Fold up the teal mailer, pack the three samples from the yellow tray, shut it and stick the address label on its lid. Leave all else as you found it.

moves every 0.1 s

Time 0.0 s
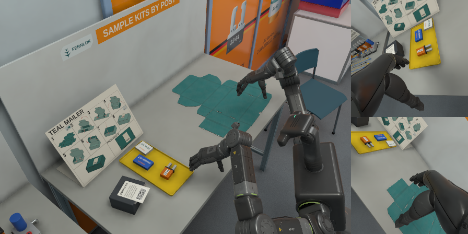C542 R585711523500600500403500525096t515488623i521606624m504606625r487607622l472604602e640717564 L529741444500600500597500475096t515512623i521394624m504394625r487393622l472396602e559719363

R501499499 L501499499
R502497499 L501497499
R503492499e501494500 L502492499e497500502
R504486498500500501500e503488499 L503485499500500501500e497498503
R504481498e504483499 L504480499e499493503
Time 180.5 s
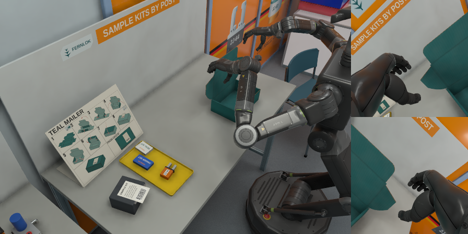C542 R605708636466593515415463537067t515506624i521588625m504588625r487588622l472591609e710697655 L552708559475592530562539432067t515494625i521412625m504412626r487412622l472409609e569721466

R501480499e490509495 L501480499e503490506
R501476500e489507494 L501475500e504485506
R501478500e489505493 L501478500e504485505
R500483499e489507493 L500483500e503489504
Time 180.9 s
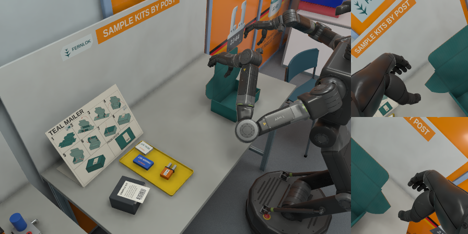C542 R606699636466593515415463537067t515506624i521588625m504588625r487588622l472591609e705700653 L552698559475592530562539432067t515494625i521412625m504412626r487412622l472409609e570715469

R500491499e489512493 Le503496504
Re492511495
hold
hold
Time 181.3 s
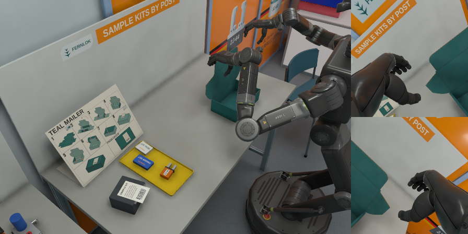C542 R605698636466593515415463537067t515506624i521588625m504588625r487588622l472591609e702704651 L552698560476592530562538432067t515494625i521412625m504412626r487412622l472409609e571715470

hold
hold
B498502504
B490510516
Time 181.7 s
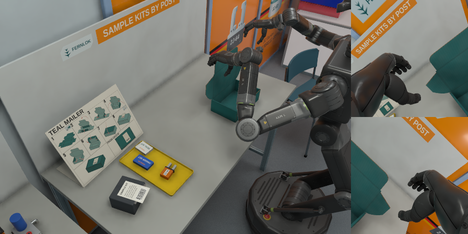C542 R604698635466593515415463536067t515506624i521588625m504588625r487588622l472591609e702704651 L552698559475592529563538432067t515494625i521412625m504412626r487412622l472409609e571715469

B479522534
R502496493 B468532551
B462537560
B461539562
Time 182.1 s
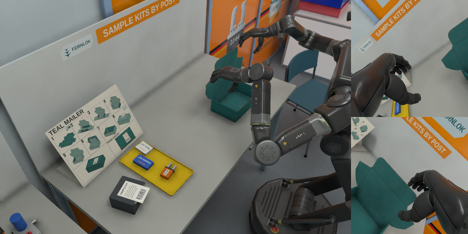C542 R593698602464593510410462523067t515506624i521588625m504588625r487588622l472591609e688703637 L552697519471592526572539442067t515494625i521412625m504412626r487412622l472409609e583714438

B465535556
B473527544
B484515526
B498506509
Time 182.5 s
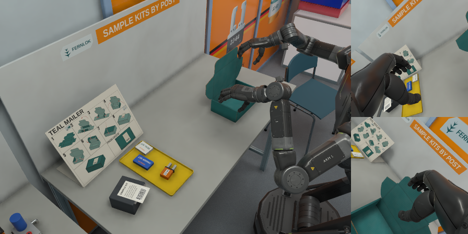C542 R588697579463593506408462513067t515506624i521588625m504588625r487588622l472591609e678704621 L557697491468592523578539450067t515494625i521412625m504412626r487412622l472409609e597714412

B511505503
B523512505
B533520510
B542526513
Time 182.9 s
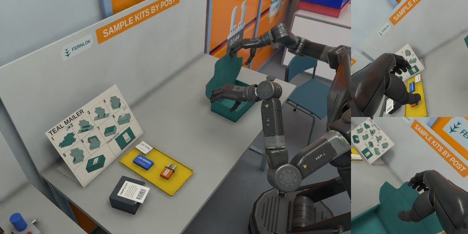C542 R575698578463593505408462512067t515506624i521588625m504588625r487588622l472591609e666704619 L545697490468592521579539452067t515494625i521412625m504412626r487412622l472409609e589715409

B550531515
B554534516
B555534516
B555533517
